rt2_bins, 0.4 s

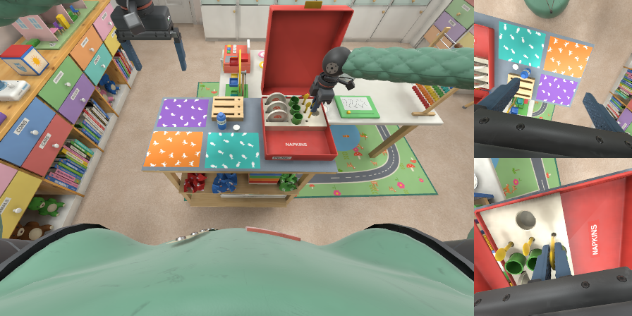R 700 -332 882, 0 0 -100, -100 0 0, 8. L 579 202 1162, 0 0 -100, 0 100 0, 110. Base. Head 0 60. Camera 129 -1 1460, 49 0 -87, 0 -100 0

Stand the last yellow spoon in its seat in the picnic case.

0 127 128 119 128 128 128 238 128 128 128 128 128 128 0 128 128 128 128 128
